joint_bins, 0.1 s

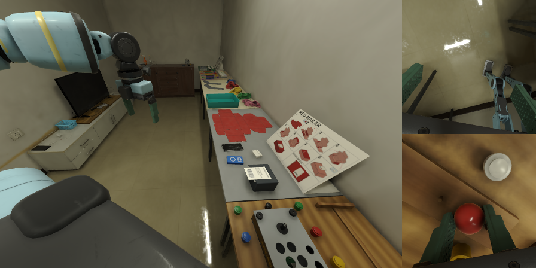R joints 78 83 -101 108 -106 56 -139, 320 -480 30, 0 1 -100, 21 98 1, 36. L joints -6 125 25 100 122 -85 22, 419 425 413, 0 0 -100, 0 -100 0, 110. Torso joints 489. Base. Camera 129 40 647, 72 37 -59, 45 -89 0

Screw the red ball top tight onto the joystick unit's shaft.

128 128 128 128 128 128 128 66 128 128 128 128 128 128 128 255 128 128 128 128
